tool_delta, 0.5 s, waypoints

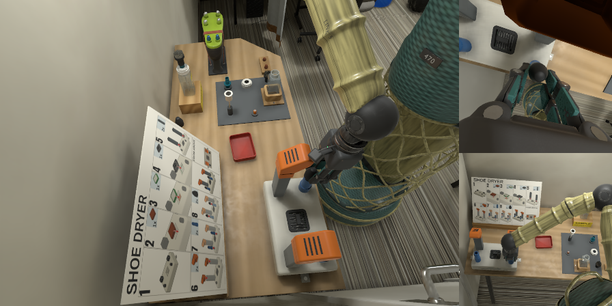R 203 587 272, -17 99 -1, -7 0 100, 32. Base. Camera 754, -6 86 50, 100 7 0

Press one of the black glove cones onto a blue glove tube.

R498500511500500500490 B500500500
